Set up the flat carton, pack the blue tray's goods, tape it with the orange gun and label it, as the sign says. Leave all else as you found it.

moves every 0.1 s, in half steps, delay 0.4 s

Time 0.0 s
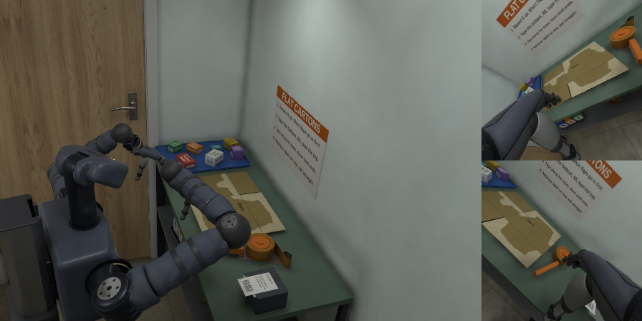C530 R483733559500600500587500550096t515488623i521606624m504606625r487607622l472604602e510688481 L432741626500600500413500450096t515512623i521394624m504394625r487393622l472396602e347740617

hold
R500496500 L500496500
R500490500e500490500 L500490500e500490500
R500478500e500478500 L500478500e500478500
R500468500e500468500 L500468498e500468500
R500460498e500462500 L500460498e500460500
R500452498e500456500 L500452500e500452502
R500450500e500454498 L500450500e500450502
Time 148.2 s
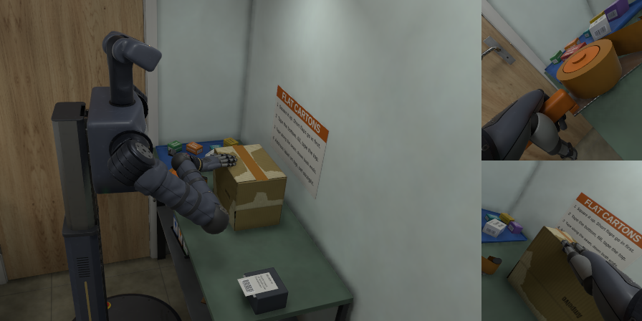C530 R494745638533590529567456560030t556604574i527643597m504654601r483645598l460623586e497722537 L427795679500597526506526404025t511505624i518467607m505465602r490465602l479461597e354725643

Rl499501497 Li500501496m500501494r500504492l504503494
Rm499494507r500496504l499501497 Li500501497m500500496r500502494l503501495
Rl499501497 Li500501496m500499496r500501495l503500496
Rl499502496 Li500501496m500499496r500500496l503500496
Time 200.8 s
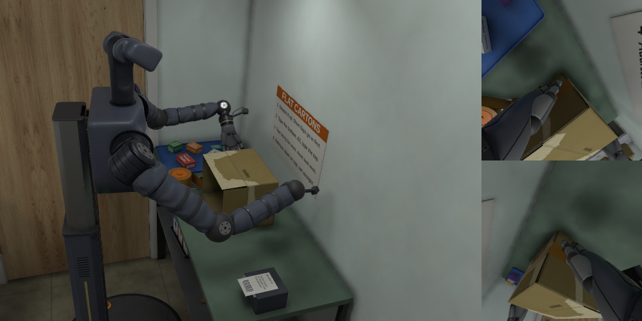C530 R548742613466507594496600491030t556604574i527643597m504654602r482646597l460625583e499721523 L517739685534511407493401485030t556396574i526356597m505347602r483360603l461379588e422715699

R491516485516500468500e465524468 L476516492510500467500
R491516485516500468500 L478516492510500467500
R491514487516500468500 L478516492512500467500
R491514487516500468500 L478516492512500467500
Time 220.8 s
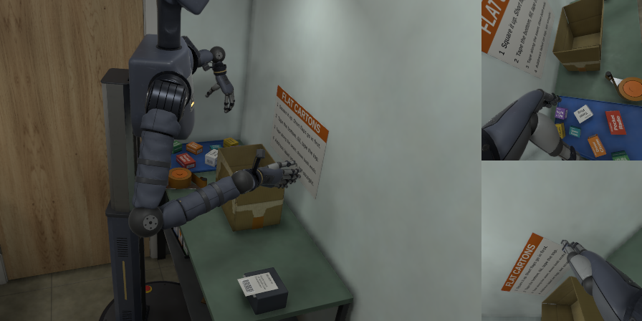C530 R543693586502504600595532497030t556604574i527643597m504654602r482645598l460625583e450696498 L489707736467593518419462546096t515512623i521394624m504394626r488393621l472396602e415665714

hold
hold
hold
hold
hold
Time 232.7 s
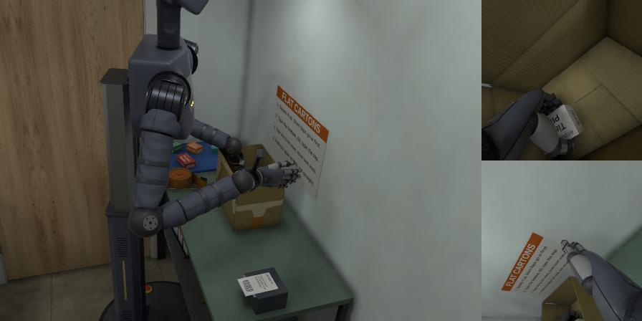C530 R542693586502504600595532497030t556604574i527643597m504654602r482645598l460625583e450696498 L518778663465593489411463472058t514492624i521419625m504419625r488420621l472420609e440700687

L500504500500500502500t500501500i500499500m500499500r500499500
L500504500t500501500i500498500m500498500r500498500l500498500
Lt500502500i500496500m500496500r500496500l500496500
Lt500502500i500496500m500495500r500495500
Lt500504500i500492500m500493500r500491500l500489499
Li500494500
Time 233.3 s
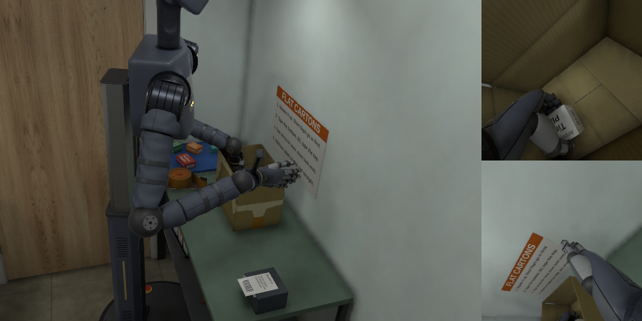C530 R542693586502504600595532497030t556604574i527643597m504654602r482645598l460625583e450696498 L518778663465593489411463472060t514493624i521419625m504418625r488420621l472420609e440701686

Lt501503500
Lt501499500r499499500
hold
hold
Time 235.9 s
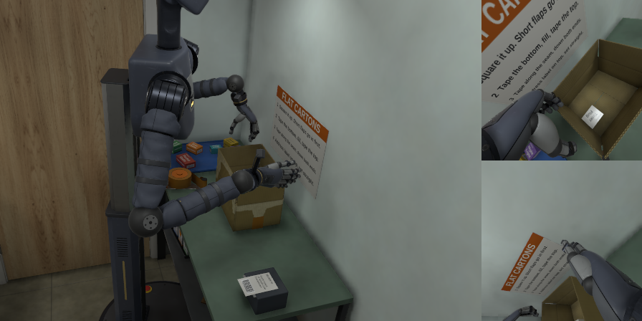C530 R542693587502504600595532497030t556604574i527643597m504654602r482645598l460625583e450696498 L518717681471595492404471504073t515497624i521410625m504410625r487409621l472408608e435685708

L498526574502536491500
L498530572505536493500
L497534570507536495500
L499540565511536496500
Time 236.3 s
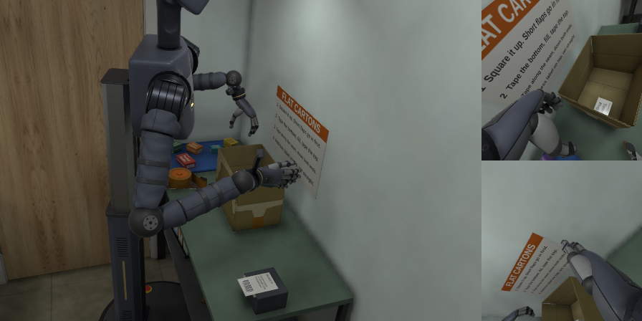C530 R543693586502504600595532497030t556604574i527643597m504654602r482645598l460625583e450696498 L518719697478597494406480529073t515497624i521410625m504410625r487409621l472408608e429678712

L498544564513534495500
L498546562516534497500
L497550558516534497500
L498552553518532497500
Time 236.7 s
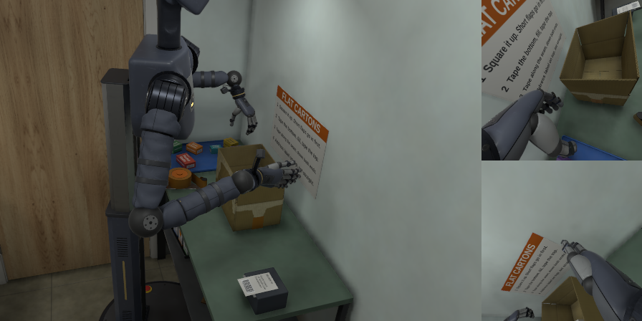C530 R543693586502504600595532497030t556604574i527643597m504654602r482645598l460625583e450696498 L518726713482598501416484553073t515497624i521410625m504410625r487409621l472408608e430674716

L498554551520532498500
L498556553520532498500
L498556553520532498500
L498556551520530498500
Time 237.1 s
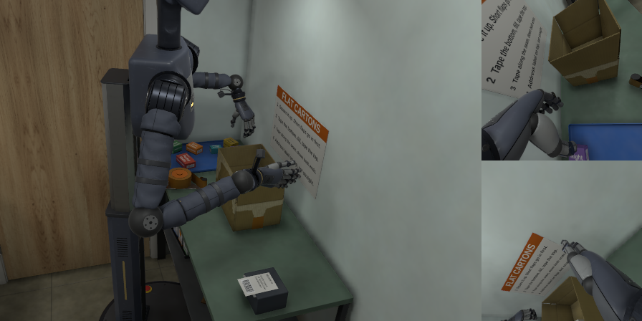C530 R543693586502504600595532497030t556604574i527643597m504654602r482645598l460625583e450696498 L518736727487598516432479570073t515497624i521410625m504410625r487409621l472408608e435673719

L498556551520530498500
L496556552520532498500
L496554552518532497500
L497536535512520498500
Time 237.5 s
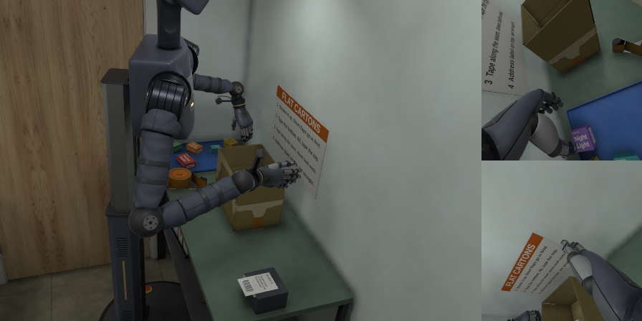C530 R543693586502504600595532497030t556604574i527643597m504654602r482645598l460625583e450696498 L517748740493595532450469581073t515497624i521410625m504410625r487409621l472408608e441673720

L498514513506508499500
hold
hold
hold
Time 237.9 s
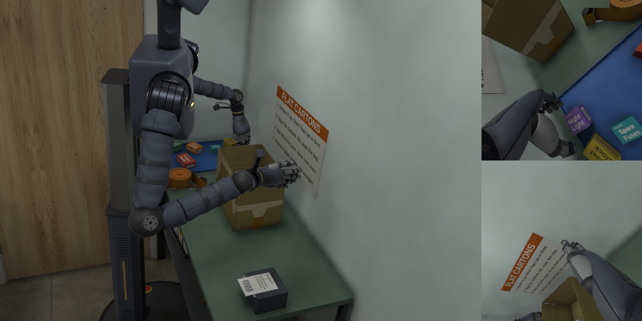C530 R543693586502504600595532497030t556604574i527643597m504654602r482645598l460625583e450696498 L517760752504589545468458585073t515497624i521410625m504410625r487409621l472408608e447676720

hold
Le500510492
Le501532473
Le505548460
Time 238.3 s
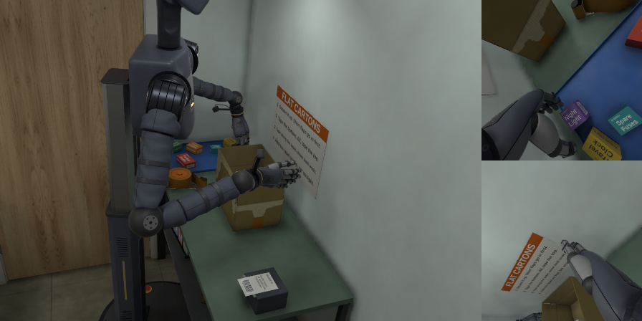C530 R543693586502504600595532497030t556604574i527643597m504654602r482645598l460625583e450696498 L517761753506588547471456585073t515497624i521410625m504410625r487409621l472408608e447676719

Le511552453
Le517552450
L502500500e523548451
Le529544450
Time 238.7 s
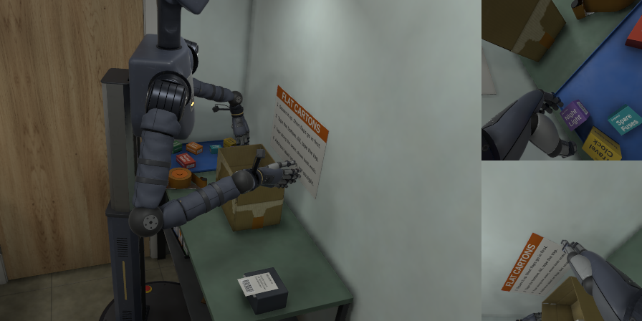C530 R543693587502504600595532497030t556604574i527643597m504654602r482645598l460625583e450696498 L517761753506588547471456585073t515497624i521410625m504410625r487409621l472408608e447679717

Le535540450
Le532532457
L500500498
hold
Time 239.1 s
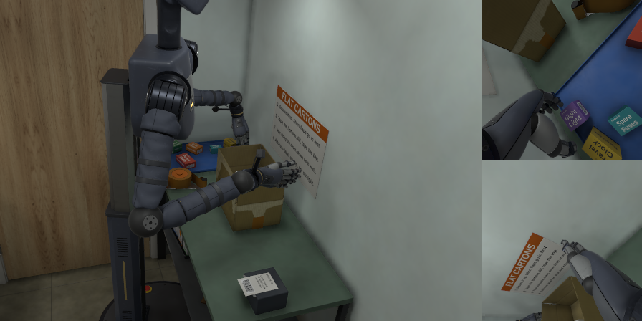C530 R543693586502504600595532497030t556604574i527643597m504654602r482645598l460625583e450696498 L517761753506588547471457585073t515497624i521410625m504410625r487409621l472408608e451690706

hold
hold
hold
L500522502t500505500i500494500m500494500r500494500l500494498
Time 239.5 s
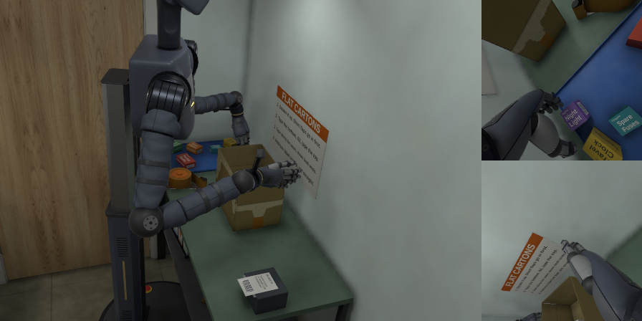C530 R543693586502504600595532497030t556604574i527643597m504654602r482645598l460625583e450696498 L517761753506588547471456585073t515497624i521410625m504410625r487409621l472408608e456696698

L500546502
L500556502
L500554502
L500552502
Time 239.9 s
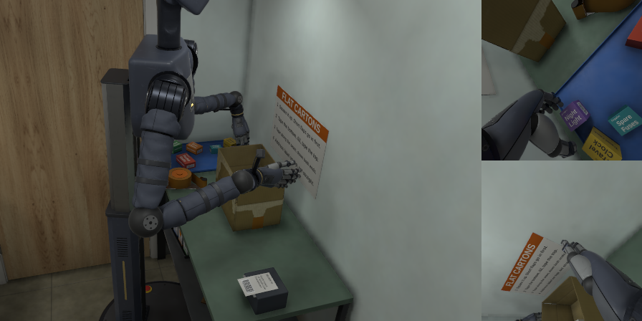C530 R543693587502504600595532497030t556604574i527643597m504654602r482645598l460625583e450696498 L517761753506588547471456585073t515497624i521410625m504410625r487409621l472408608e456696698

L500548500
L500528500
L500508500
hold
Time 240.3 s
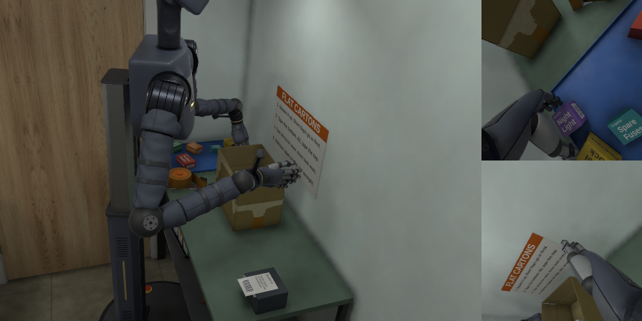C530 R543693586502504600595532497030t556604574i527643597m504654602r482645598l460625583e450696498 L517772754506588547471456585083t515502624i521404625m504404625r487404621l472403606e460696698

hold
Lt500493500i500504500m500505500r500505500l500501501
hold
Lt500493500i500504500m500505500r500505500l500502501
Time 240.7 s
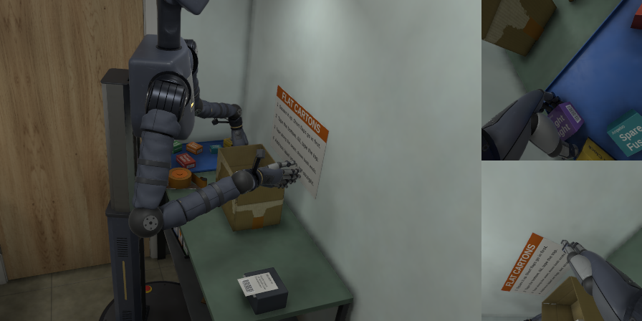C530 R543693586502504600595532497030t556604574i527643597m504654602r482645598l460625583e450696498 L517779754506588547471456585083t515502624i521404626m504404625r487404621l472403606e464696699

Lt500493500i500504500m500505500r500505500l500505502
Lt500494500i500504500m500505500r500505500l500505502
Lt500494500i500504500m500505500r500505500
Lt500495500i500505500m500505500r500505500l501505501
Lt500500501m500505500r500505500l500505500
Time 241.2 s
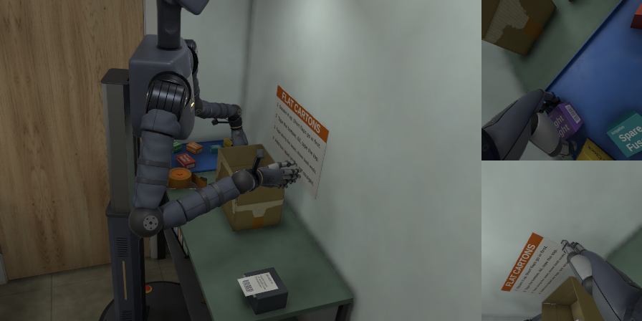C530 R543693586502504600595532497030t556604574i527643597m504654602r482645598l460625583e450696498 L517779754506588547471456585073t515496624i521408625m504409625r487408621l472405607e464696699

Lt500496500i500501500m500501500r500503500l500505500
Lt500489500i500503500m500501500
Lt501482498i500505500
Li500506500m500503500
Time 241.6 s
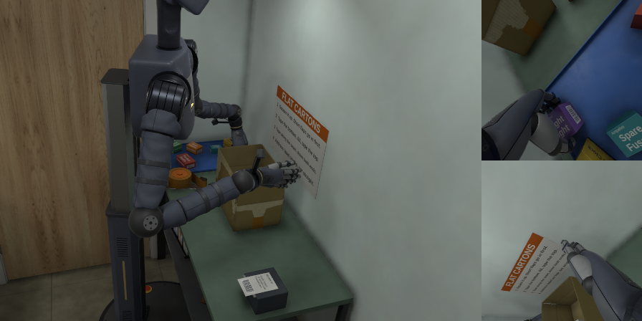C530 R543693586502504600595532497030t556604574i527643597m504654602r482645598l460625583e450696498 L517779754506588547471456585063t515491624i521412625m504413625r487414621l472411609e463696699

L500494498i500508500m500506499r500503500l500501500
L500482500t500489499i500510500m500508499l500502500
L500466500l500502500e489502494
L500452500i500510500r501504500e485502495
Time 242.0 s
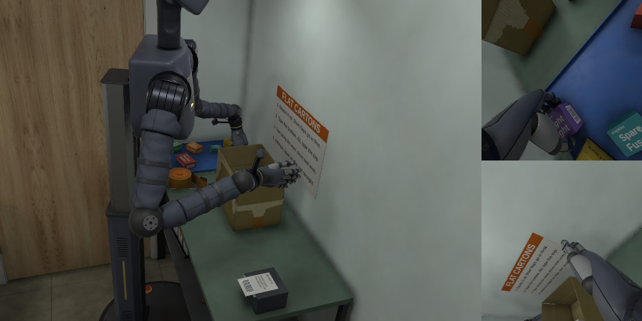C530 R543693586502504600595532497030t556604574i527643597m504654602r482645598l460625583e450696498 L517779754506588547471456585061t515489624i521412625m504413625r487417621l472416609e463696699

L500442500t499488499m500506499e478502500
L500432500e476500505
L500442500
L500472500
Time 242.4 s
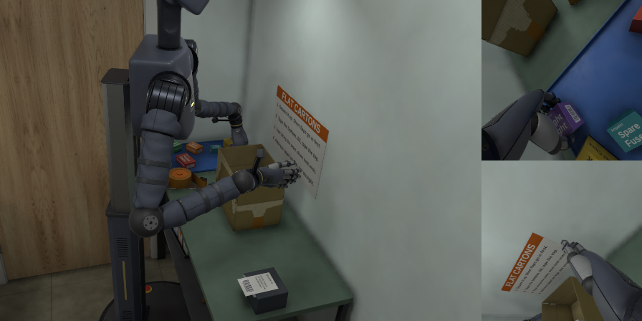C530 R543693587502504600595532497030t556604574i527643597m504654602r482645598l460625583e450696498 L517775754506588547471456585056t516486624i521414625m504415625r487418622l472417609e462696698

L500494502
hold
L500500500
L503482483496500499500
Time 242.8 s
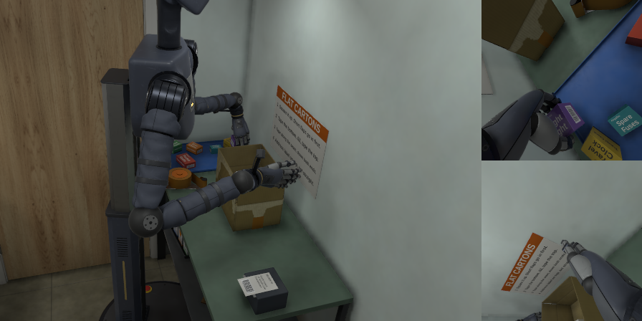C530 R543693586502504600595532497030t556604574i527643597m504654602r482645598l460625583e450696498 L517762754506588548471456585056t515486624i521414626m504416625r488418622l472418609e457696698

L506450456489500496500
L509426439485500495500
L509420433482502493500
L509420431482502493500e492512481
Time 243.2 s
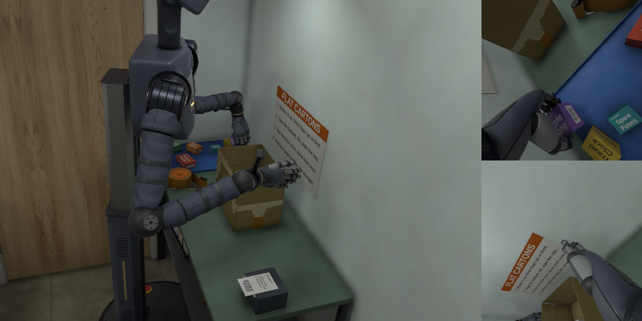C530 R543693587502504600595532497030t556604574i527643597m504654602r482645598l460625583e450696498 L517761754506588547471456585056t515486624i521414626m504416625r488418622l472418609e457696698

L509420433483500495500e497510482
L511422433483500495500e486498501
L511424431483500495500e470484522
L510428427485500497500e462476534
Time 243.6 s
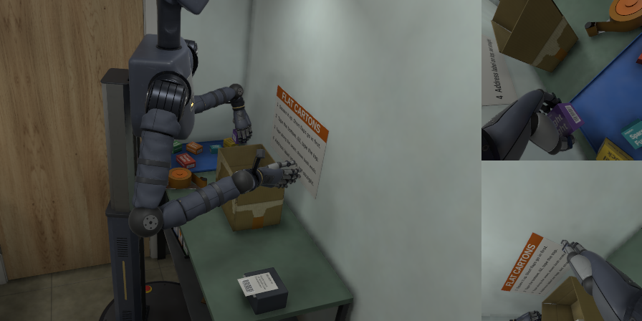C530 R543693586502504600595532497030t556604574i527643597m504654602r482645598l460625583e450696498 L519748742510592538470466589056t515486624i521414626m504416625r488418622l472418609e453698695

L511432422489500496500e461470538
L514438416493500497500e466470535
L515446409e478472533
L517458401502502502500e493480526
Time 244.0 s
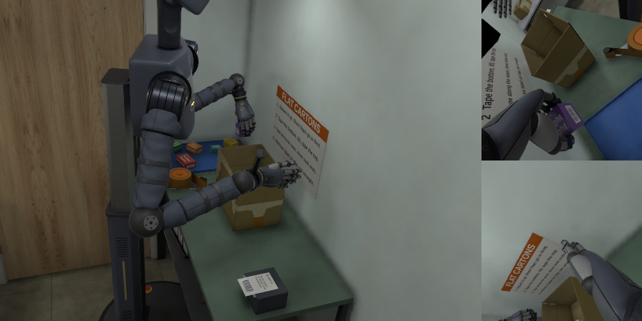C530 R543693586502504600595532497030t556604574i527643597m504654602r482645598l460625583e450696498 L521731727514595527469478593056t515486624i521414626m504416625r488418622l472418609e449698695

L517468397509502504500
L519476397513500506500
L518486395517500505500
L518498393522502506500e555496512
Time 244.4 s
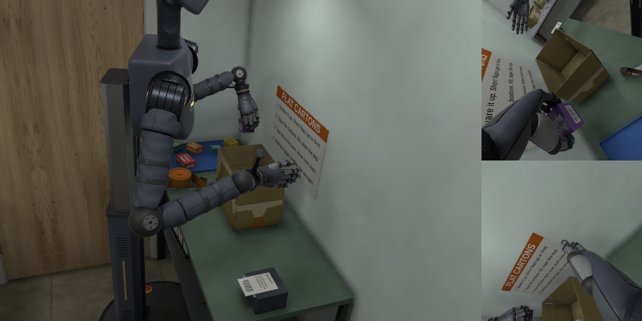C530 R543693587502504600595532497030t556604574i527643597m504654602r482645598l460625583e450696498 L524718709515596523469483594056t515486624i521414626m504416625r488418622l472418609e442692703

L518514395522502508500e566502503
L515538409518500507500t501486499i500508500r499503500e555516481
L511566431513500504500e528528466
L506588456509500502500e498524468
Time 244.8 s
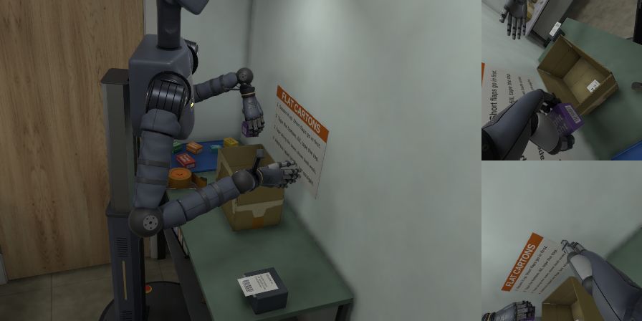C530 R543693586502504600595532497030t556604574i527643597m504654602r482645598l460625583e450696498 L528713687512594532471472591056t515486624i521414626m504416625r488418622l472418609e448691704

L502600479e477516476
L499604496e468510482
L499606504e470510483
L504606509e479510484
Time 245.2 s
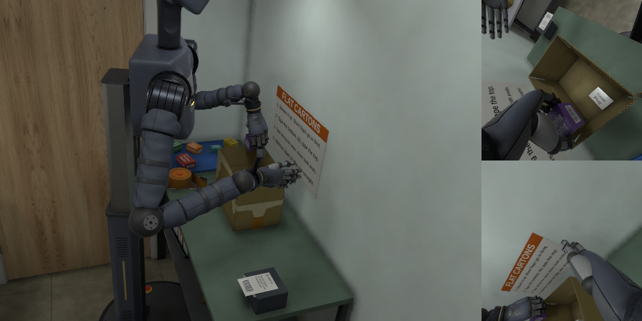C530 R543693586502504600595532497030t556604574i527643597m504654602r482645598l460625583e450696498 L531721668507589546473457586056t516486624i521414626m504416625r487418622l472418609e459694702

L507604515t499487498e487508484
L508598519
L508590521
L507576517
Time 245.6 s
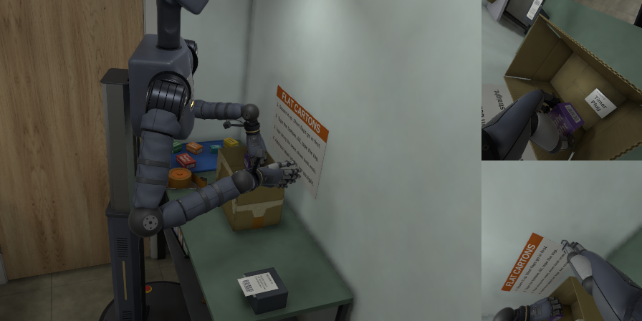C530 R542693586502504600595532497030t556604574i527643597m504654602r482645598l460625583e450696498 L531743666507588547473456586056t516486624i521414626m504416625r487418622l472418609e454697697

L504560511
L503550504
L500544500
L500532498
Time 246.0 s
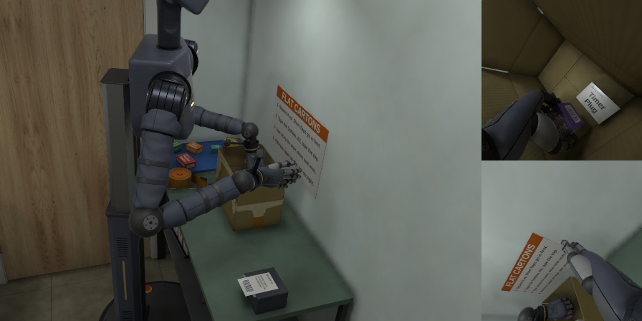C530 R543693586502504600595532497030t556604574i527643597m504654602r482645598l460625583e450696498 L533764670507588547473456586056t516486624i521414626m504416625r487418622l472418609e453699694

L500514500
L500502500
hold
hold
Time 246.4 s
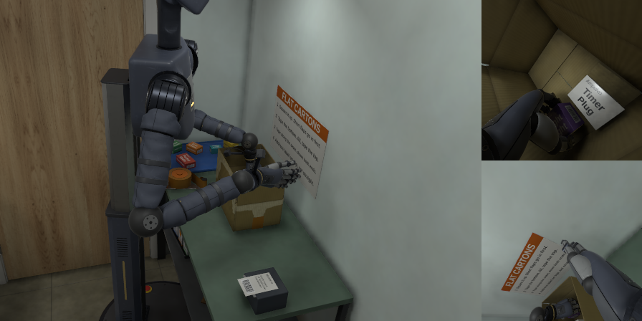C530 R543693586502504600595532497030t556604574i527643597m504654602r482645598l460625583e450696498 L534776671507588547473456586056t516486624i521414626m504416625r487418622l472418609e455700691

Lt499493500i500504500m500502500r500502500
Lt499500500i500501500m500501500r500501500
Lt500501500i500498500m500498500r500498500l500498500
Lt500502500i500497500m500497500r500497500l500497500
Lt500503500i500496500m500496500r500495500l500495500
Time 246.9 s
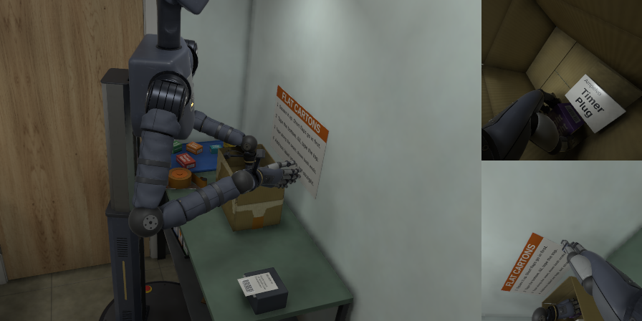C530 R543693586502504600595532497030t556604574i527643597m504654602r482645598l460625583e450696498 L534778671507588547473456586056t515486624i521414626m504416625r487419622l472418609e455700691

Lt500508500i500494500m500494500r500492500l500492499
Lt500508500i500497500m500497500l500493499
Lt500505500i500500499r501496500
Li500502500
hold
